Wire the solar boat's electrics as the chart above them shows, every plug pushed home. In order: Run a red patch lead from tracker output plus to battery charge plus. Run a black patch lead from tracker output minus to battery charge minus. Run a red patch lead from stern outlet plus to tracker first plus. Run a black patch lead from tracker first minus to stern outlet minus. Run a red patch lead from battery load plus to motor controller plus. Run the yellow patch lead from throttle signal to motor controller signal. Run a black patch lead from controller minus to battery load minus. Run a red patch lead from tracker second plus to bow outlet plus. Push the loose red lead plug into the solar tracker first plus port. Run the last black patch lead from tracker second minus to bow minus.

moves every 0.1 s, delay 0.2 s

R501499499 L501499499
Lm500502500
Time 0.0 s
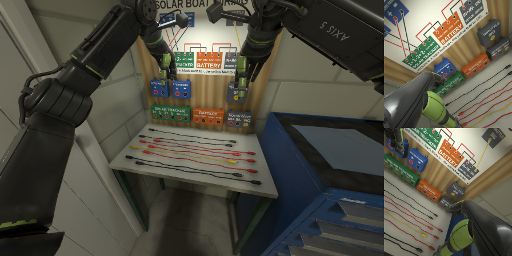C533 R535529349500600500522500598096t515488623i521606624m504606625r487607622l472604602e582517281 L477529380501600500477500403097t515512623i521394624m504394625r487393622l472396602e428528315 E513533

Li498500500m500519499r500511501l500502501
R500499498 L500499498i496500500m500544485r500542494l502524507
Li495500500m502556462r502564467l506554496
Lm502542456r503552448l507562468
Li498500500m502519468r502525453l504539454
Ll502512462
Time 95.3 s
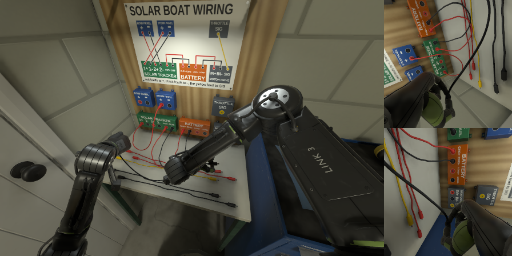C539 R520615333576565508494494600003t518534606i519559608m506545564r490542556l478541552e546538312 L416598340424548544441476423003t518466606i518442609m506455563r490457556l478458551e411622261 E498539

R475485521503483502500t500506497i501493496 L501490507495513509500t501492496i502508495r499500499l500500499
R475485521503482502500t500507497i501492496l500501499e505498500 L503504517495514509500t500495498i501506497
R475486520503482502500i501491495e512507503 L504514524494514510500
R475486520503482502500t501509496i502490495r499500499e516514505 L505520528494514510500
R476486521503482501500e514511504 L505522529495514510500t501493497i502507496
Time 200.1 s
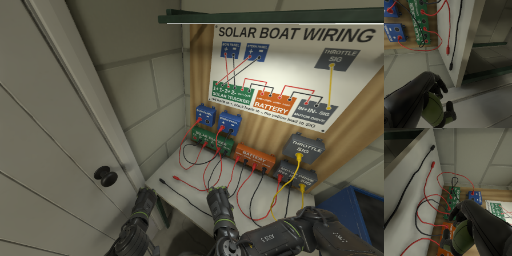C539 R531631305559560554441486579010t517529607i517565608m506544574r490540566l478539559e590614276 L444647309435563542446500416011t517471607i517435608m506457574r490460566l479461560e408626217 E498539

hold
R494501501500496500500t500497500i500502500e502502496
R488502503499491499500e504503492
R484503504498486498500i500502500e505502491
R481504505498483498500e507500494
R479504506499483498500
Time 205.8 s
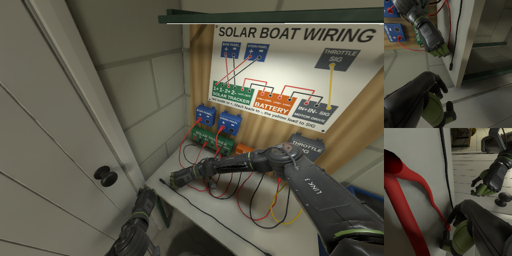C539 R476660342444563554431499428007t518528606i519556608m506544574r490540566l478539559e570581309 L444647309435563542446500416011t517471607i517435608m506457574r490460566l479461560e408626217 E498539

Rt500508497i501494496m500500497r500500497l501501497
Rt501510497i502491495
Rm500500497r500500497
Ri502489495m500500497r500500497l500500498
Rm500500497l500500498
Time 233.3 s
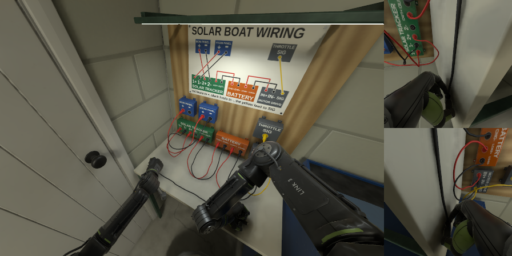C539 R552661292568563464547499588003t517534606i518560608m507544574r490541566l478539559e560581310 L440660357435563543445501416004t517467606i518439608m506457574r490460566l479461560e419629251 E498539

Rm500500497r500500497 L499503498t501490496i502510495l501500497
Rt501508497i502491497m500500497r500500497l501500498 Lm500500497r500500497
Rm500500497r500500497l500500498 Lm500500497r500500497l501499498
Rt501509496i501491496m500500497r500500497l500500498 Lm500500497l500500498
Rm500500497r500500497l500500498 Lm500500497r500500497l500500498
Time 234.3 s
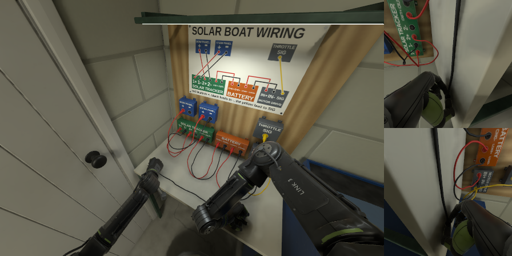C539 R552661292568563464547500588002t518534606i518559608m507544566r490541558l479540553e560581310 L440661357435563543445501416002t517465606i518441607m506457567r490460559l479460554e419629251 E498539

R497481500t501508496i502492496 L502482497m500499498r500499499l500499498
R496472501t501505498i501495498r499501499l500501499e501480506 L503470497t501495498i501506498
R495463502500499500500t501504498i501496498r500501499e499472507 L503461497500501500500t500498499i500504499
R492459504500497500500i500495498r500501500e496467507 L503455499499503501500r499498499
R486466508500493499500e486472505 L502457501498506504500t500497498
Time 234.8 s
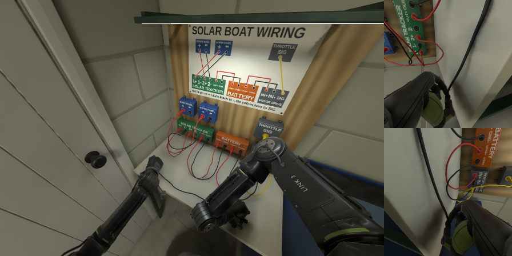C539 R551653292568563464547500588002t518534606i519559608m507545563r490542556l478541551e560576311 L440654356435563543445500416003t518466606i518441608m506456563r490459557l478459551e418628252 E498539

R479476513500489499500t500505498e480477504 L502464501497509506500
R473484517500486499500e474483502 L501469502496512508500l500500501
R470489519500483500500t500504498i501496498e471485500 L501472502495514508500r500500501
R469490519500482500500m500500501e474487499 L501472502495515508500i501503498
R469490519500482500500l500500501e479492498 L502472502495515509500
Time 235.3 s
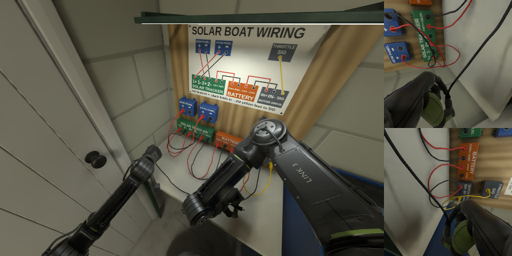C539 R542638298574563475532499595003t518534606i518559608m507545563r490543556l478542551e552562314 L442633356436559549434491425003t517466606i518441608m506456563r490457556l478458551e412623260 E498539

R469491519500482500500e484496498 L503472502495515509500t501496498i501504497r500500499l501500500
R470492519500482500500e490498499 L503473502495515508500t500497499i500504498
R471491519501482500500t501505498i501495498l501500500e492498499 L502472503495515508500t501496498
R471491519501482500500t501506497i501494497m500500499e494500499 L502472503495515509500t500495498i501505497
R471491519500482500500t501507497i501493497r500500499e499501500 L503472502495515509500t500494497i501506497l500500499
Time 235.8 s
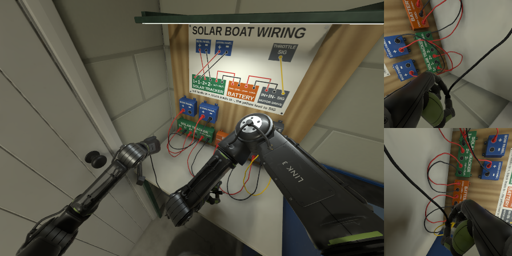C539 R525633310578562501498500600003t518534606i519559608m507545564r490543557l478542552e542557313 L443618358443554562419473449003t518466606i518441607m506456563r490457557l478458552e403613269 E498539

R471492519500482501500t501508496i501492496l500500499e501503500 L503473502495515508500t500493497i501507496
R471491520500482501500t501509496e502503500 L502472503495515508500t501492496i502508496
R471491519500482500500i502491495e505504501 L502472503495514509500
R471492519501482500500e506507501 L503472503495514509500t501491496i502509496
R472492520501482501500e508507501 L504473503495515508500m500499499
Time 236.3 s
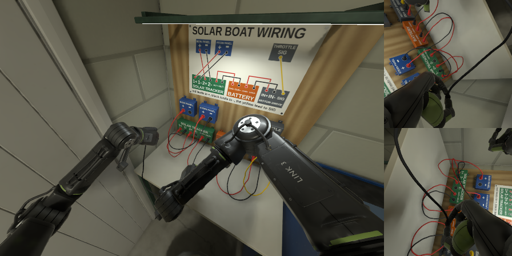C539 R507628323574562528465500594002t518534606i518558608m507545563r490543556l478542551e540558313 L444603360454551572414455477003t518466606i518441607m506456563r490457556l478458551e399601279 E498539

R472491520500482501500e509506501 L508476505497516507500
R472491519500481501500e511507501 L512479508499516507500
R472492519500481501500e510506501 L516482511500516506500t500494498i500506497
R472491521500482500500e506497501 L519483513500517505500t501493497i501507496
R472491521500482500500 L520485513501517505500t500496498i500504497
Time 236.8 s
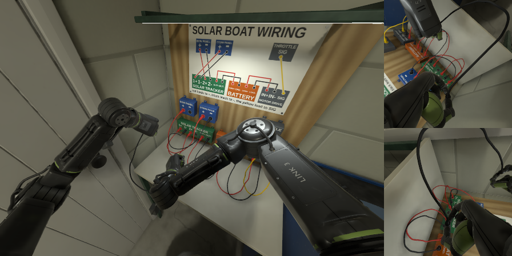C539 R490623335560561551435500576002t518534606i519558608m507545563r490543556l478542551e544561313 L448590364468550581419441505003t518466606i519441608m506455562r490457556l478458551e400590288 E498539

R474491522500483501500 L520484513502517505500t501496498m500500501
R482495526500486501500 L520486513502517505500i500504498l500500501
R492496533500489501500 L520486513502516505500
R503499540500493501500e513495502 L521491514501514504500m500501501
R512502544 L522497514501510503500r500500501
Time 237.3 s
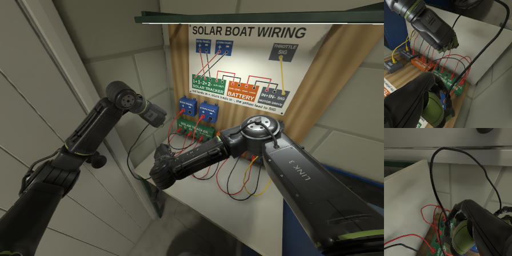C539 R475619348542560568415500553002t518534606i519558608m507545563r490543556l478542551e546559313 L459582372491546588431433528004t518466606i518441608m506455563r490457556l478458551e406582295 E498539

R516506544 L522505515501506502500
R517509540e510507500 L522509516l501500500
R518515534e506510500 L522514516
R518518529e507511499 L522515516500500500500i501505497
R518519525e505514499 L522516515t500494498i501506497m500500499r500500499
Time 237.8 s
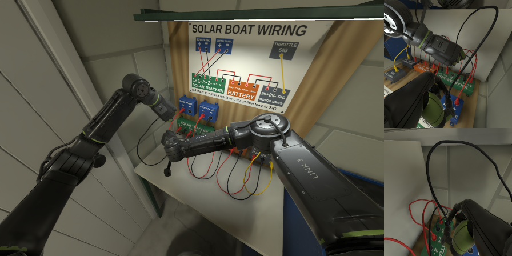C539 R479621371538560570412500548002t518534606i519558608m507545563r490543556l478542551e551558313 L471582381503545589440429537003t518466606i518441608m506456564r490457557l478458552e415578301 E498539

R519518522e504512499 L522513515t500493497i501507496
R520517518t501508496i500493496e505512499 L520514514m500499499
R519514514500500501500t501507497 L516513513t501492496i502509495
R519512512t501504498i500496498 L513512513t501491496
R519512511 L512512512t501493497i502508496
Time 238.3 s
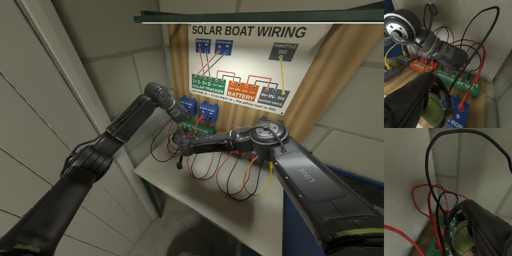C539 R489632385538561570412500548002t518534606i519558608m507545563r490543556l478542551e554565313 L482591390503545589440429538003t518466606i518441608m506455563r490457556l478458551e427579305 E498539

R518510513t500504498m500500501r500500501l501500501 L511512512t500492496
R515509512 L509511511t500495498i500506497l500500499
R511505510 L507508509i500505497
R507503506 L505505505t500496499i500504498
R503501502 L502502501l500500501
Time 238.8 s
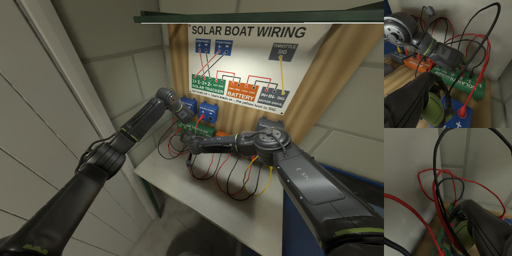C539 R498638393538561570412500548003t518534606i518558608m507545563r490543557l478542551e558570312 L488599398503545589440429537003t518466606i519441608m506455563r490457556l478458551e436578306 E498539

Lm500501501
Ll501500501
hold
hold
R502498502 L502498503
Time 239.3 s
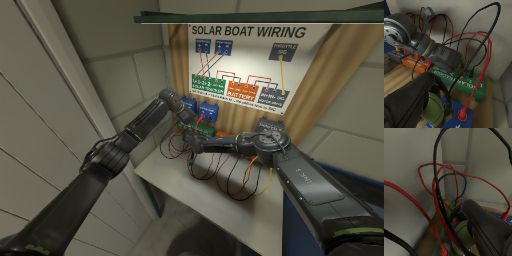C539 R500640395538561570412500548003t518534606i518558608m507545564r490543557l479542552e558571312 L490600400503545589440429537003t517466607i518441608m506456564r490457556l478458551e438578307 E498539

R504497505i501495497 L503498506
R504498506 L503499505
R502499504 L503500503
R501499502 L502499502
R502499502 L502499501
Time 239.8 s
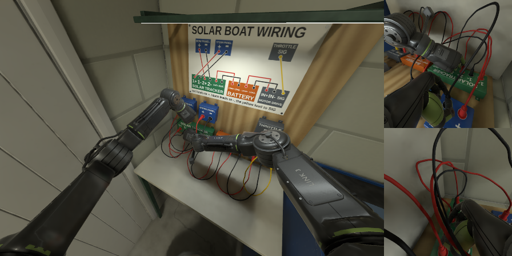C539 R501639397538561570412500548003t518534606i518558608m507545564r490543557l479542552e558571312 L491601403503545589440430537003t517466607i518441608m506456564r490457556l478458551e441576307 E498539

R502499502
R501498502 L503498500t500496498i501505498
Rt500505498 L503498501t500494497i501506497
R502498502t500506497i501494497r500500499 L503498501m500499499
R502498501t500507497i501493497m500500499l500500499 Lt500493496i501507496
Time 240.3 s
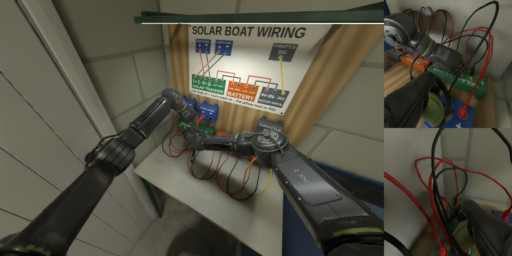C539 R502639399537561570412500547003t518534606i519558608m507545564r490543557l479542552e557571312 L492601404503545589440429537003t518466606i518441608m506456564r490457556l478458551e443575308 E498539

Rt500508496i501492496 Lt501492496i502508496l500500499
Rt500509496i501491495 Lt501491495i502509495
Rt500510495i502490494
hold
Rt500513494i502488493 Lt500488494i501511494l500500501
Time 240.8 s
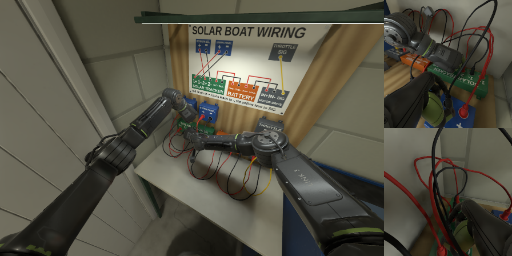C539 R502639399537561570412500547003t518534606i518558608m507545563r490543556l478542551e557571312 L492600404503545589440429537003t519466606i519441607m506455563r490457556l478458551e444575308 E498539

R503498501t501520489i504482488m500500501r500500501l500500501 L501498500t501481489i503517489m500501501
R504498501t502523485i505479485 L502498501t502477486i505521486
R505498502t502524484i505478484r500501500 L503498502
R507498504m500500499 L504498503m500500499l501500500
R509498506l500500499 L505498504m500499499
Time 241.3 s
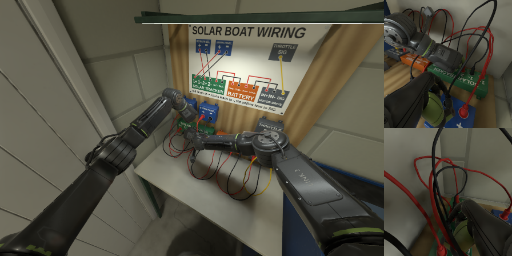C539 R502639400537561570412500547002t519534607i518558608m507545564r490543557l478542552e557571312 L493600404503545589440430537003t519466606i518441607m506456564r490457556l478458551e444574308 E498539

R510498508 L506498506
R511499509501500500500 L507498508e511487502
R512499511 L507498509e510486502
R513500512 L506499508e510488502
R514500512 L506498507e508491501
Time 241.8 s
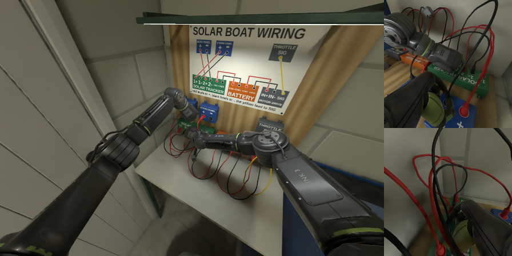C539 R504638402536561570411499547002t520534606i519558608m507545563r490543556l478542551e558571313 L494600407503545589440430538003t519466606i518441607m506455563r490457556l478458551e448571310 E498539

R513500511
hold
L505499507
hold
hold
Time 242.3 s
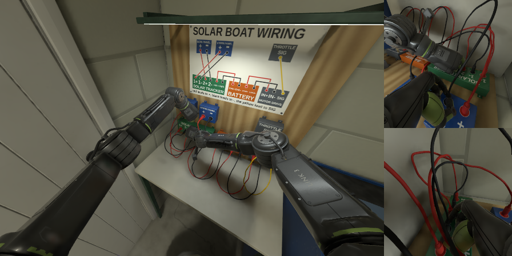C539 R505638403536561570411499546002t520535606i519558608m507545563r490543556l478542551e558572314 L495600408503545589440430538003t521466606i518441607m506455563r490457556l478458551e449569311 E498539

R505500502t500518490i503482489 L501499501t500482490i504516491
R501501498t500506497i501493497e497498501 L499499498t500494497i501506497
R501501497t500499500i500501500 L499499497500500501500t500501500i500499500
R501500497t500497500i499503500 Lt500504500i500497500
R502498498t501494500i500505500 L501498497t500505500i499495500
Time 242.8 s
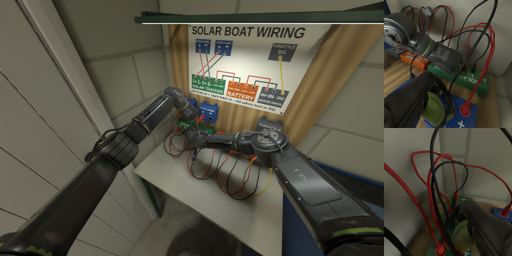C539 R503638402537561570412499547002t520534606i519558608m507545563r490543556l478542551e557571312 L494600407503545589440429537003t521466606i518442607m506455563r490457556l478458551e447570309 E498539

R501495498t499492502i499507500m500499505r500498503l501499504 L503497495
R500491497t498492502i499507500m500498507r500499503l501499503 L505493492t499502500i499497500m500501503r500501502l500501501
R498487494t497493501i499506500m500499509r500498506l501498506 L505490488t498500500m500502507r500503504l501503503
R493487490t498497499i500501499r500499503l500500503 L496489484i500499500m500502507r500502506l501502505
R488491485t499502499i500498500m499501504l500500503 L485489481t498500500m500501507r500501504l500501503
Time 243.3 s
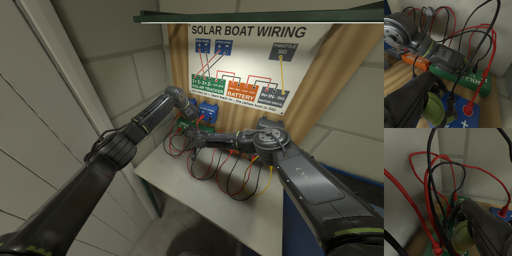C539 R503636400537561570412499547012t519527608i518566608m507543568r490542559l478541554e557569312 L495598404503545589440429537011t520471606i518436607m506455564r490458557l478459552e445570308 E498539

R483492480m499500503r500500502l500500502 L476487476m500500505l500500502
R480490476t500503500 L471484470501500500500r500500502l500500502
R480488474m500500501 L472480467501500502500m500499502r500501503
R482487474r500500502l501500501e495489501 L476477467502500503500r500500502
R485485474 L480474467503500505500r500500502l500500502
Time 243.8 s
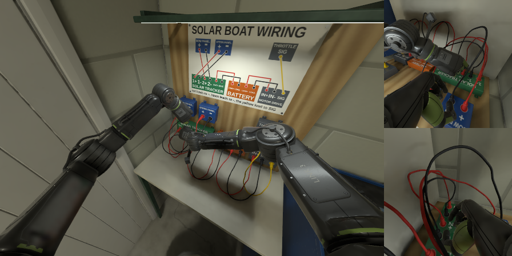C539 R495631391537561570412499547011t517528607i517565608m506543574r490541563l478540558e558565312 L485591391503544590441428537010t518471606i518436607m506457573r490460563l478461557e429575306 E498539

R487484474 L482474467503500506500
R489483474r500499501l500499501 L482473467503500506500r500500502
R491482475 L483473468503500506500r500500501
R494485480r500499501 L486478474502499505500l501500501
R496490486e497491501 L491485482501499503500
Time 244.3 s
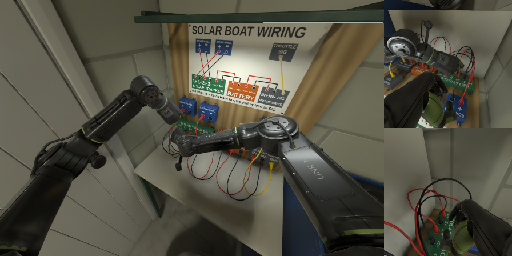C539 R487623377537561570412499547010t517529607i517565608m506543574r490541565l479539559e557560313 L473578373499538592448421532011t518471606i518436607m506456574r490460566l478461559e412573302 E498539

R498495493e497495500 L496492491
R500498497 L500497497500500501500
hold
hold
hold
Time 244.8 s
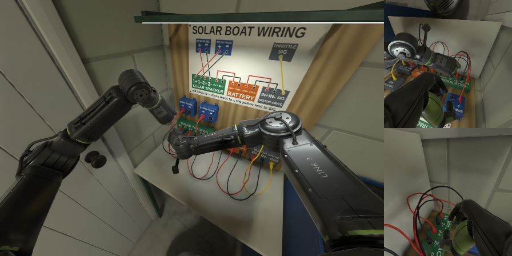C539 R485619372537561570412499547010t517529607i517565608m506543574r490540566l479539560e557556313 L470573367497537593452418531011t518471606i518436607m506456574r490460566l479461560e408570300 E498539

hold
L501498498
R501498498
L502498498
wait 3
R502496486
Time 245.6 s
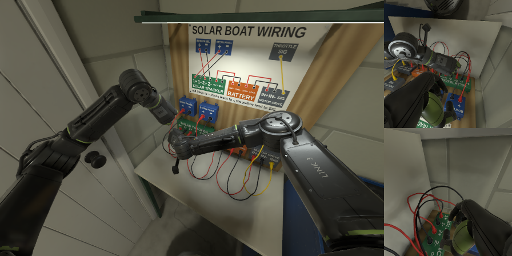C539 R485619372537561570412499547010t517529607i517565608m506543574r490540566l479539560e557556313 L470573367497537593452418531011t518471606i518436607m506456574r490460566l479461560e408570300 E498539

R503492471
R506489459e510490499
R510487452e510489499 Le499498500
R517488451499498500500e518490498
R523488454499496500500e523491496
